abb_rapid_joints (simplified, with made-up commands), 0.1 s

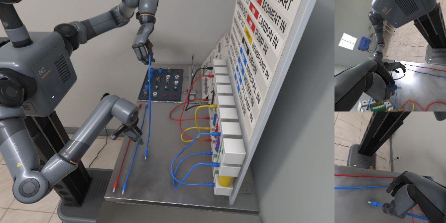R joints 24 42 -31 126 70 -95 -81, 454 -105 110, 42 -1 -91, -67 67 -32, 29, tips 17 24 123, 26 69 125, 6 69 124, -15 70 121. L joints 71 68 -36 115 121 -84 -62, 494 95 385, 35 -7 -93, 52 84 13, 5, tips 15 -37 122, 24 -57 125, 6 -60 125, -13 -50 120. Torso joints 768. Base. Camera 663 -668 791, -10 74 -67, 99 10 -3
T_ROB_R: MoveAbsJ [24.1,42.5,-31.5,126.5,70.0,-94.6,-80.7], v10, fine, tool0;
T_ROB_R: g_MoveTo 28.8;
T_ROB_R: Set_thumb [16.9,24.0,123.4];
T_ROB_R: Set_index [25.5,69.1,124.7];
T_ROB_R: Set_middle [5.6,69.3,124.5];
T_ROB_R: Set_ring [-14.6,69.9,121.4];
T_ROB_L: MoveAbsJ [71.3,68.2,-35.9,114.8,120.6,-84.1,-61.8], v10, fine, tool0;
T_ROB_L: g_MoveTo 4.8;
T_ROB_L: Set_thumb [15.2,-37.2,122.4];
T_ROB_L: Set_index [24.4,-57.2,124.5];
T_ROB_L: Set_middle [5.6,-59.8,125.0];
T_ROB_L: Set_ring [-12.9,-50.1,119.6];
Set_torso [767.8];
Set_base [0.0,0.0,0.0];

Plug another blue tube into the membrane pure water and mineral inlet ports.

T_ROB_R: MoveAbsJ [25.2,42.2,-33.0,126.1,71.0,-95.6,-83.5], v80, fine, tool0;
T_ROB_R: Set_thumb [17.0,23.7,123.5];
T_ROB_R: Set_index [25.8,69.5,124.7];
T_ROB_R: Set_middle [5.6,69.2,124.5];
T_ROB_R: Set_ring [-14.2,69.9,121.4];
T_ROB_L: MoveAbsJ [71.3,68.2,-35.9,114.9,120.6,-84.1,-61.7], v10, fine, tool0;
T_ROB_L: g_MoveTo 0.0;
T_ROB_L: Set_thumb [19.6,-54.6,115.7];
T_ROB_L: Set_index [23.4,-45.0,119.6];
T_ROB_L: Set_middle [5.6,-52.5,121.7];
T_ROB_L: Set_ring [-13.2,-49.9,119.5];
Set_base [-0.2,0.0,0.0];
